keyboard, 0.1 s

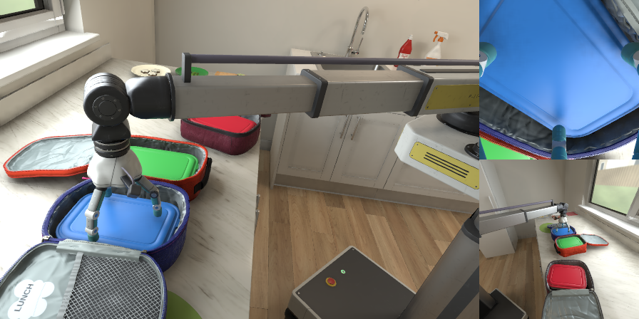R -191 469 488, 0 100 0, -99 0 -14, 131, tips 0 -74 147, 63 37 147, -64 37 147. Camera 554, 6 54 84, 99 -12 0

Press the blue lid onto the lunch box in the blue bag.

> f1
